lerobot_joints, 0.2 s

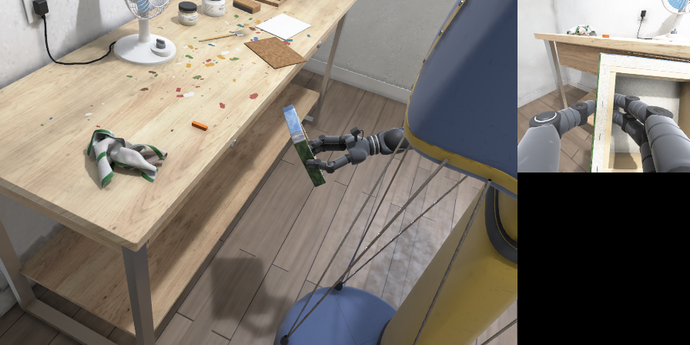R joints -11 57 -75 114 48 1 116, 368 -191 766, 83 46 -32, 49 -87 0, 22, tips 0 -24 176, 15 21 178, -15 20 178. Torso joints 877. Camera 192 822 1603, 23 -70 -68, -90 -42 12
{"j1.pos": -11.0, "j2.pos": 56.5, "j3.pos": -74.8, "j4.pos": 114.4, "j5.pos": 48.0, "j6.pos": 1.2, "j7.pos": 116.5, "grip.pos": 14, "thumb_x.pos": 0.0, "thumb_y.pos": -23.9, "thumb_z.pos": 175.9, "index_x.pos": 15.2, "index_y.pos": 21.0, "index_z.pos": 178.3, "middle_x.pos": -15.2, "middle_y.pos": 20.1, "middle_z.pos": 177.5, "t1.pos": 877.0}

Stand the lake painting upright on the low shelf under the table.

{"j1.pos": -11.0, "j2.pos": 56.9, "j3.pos": -75.0, "j4.pos": 115.2, "j5.pos": 48.3, "j6.pos": 0.9, "j7.pos": 115.7, "grip.pos": 5, "thumb_x.pos": 0.0, "thumb_y.pos": -6.4, "thumb_z.pos": 169.5, "index_x.pos": 15.2, "index_y.pos": 1.4, "index_z.pos": 170.4, "middle_x.pos": -15.2, "middle_y.pos": 3.5, "middle_z.pos": 170.6, "t1.pos": 852.7}
